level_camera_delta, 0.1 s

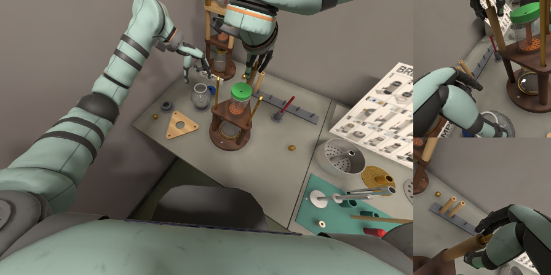R 133 275 342, 0 100 2, 75 -1 66, 33, tips 13 16 105, 20 62 105, 5 62 105. L -33 349 404, 10 94 -33, -96 0 -29, 48, tips 13 2 105, 13 -80 106, 5 -37 62. Base. Head 4 55. Camera 1321, -1 90 43, 100 1 0

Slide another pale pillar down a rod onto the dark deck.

R501498500500500500499t500500500i500500500m500500500 L500500500500500500501t500500500i500500500m500500500 B500500500
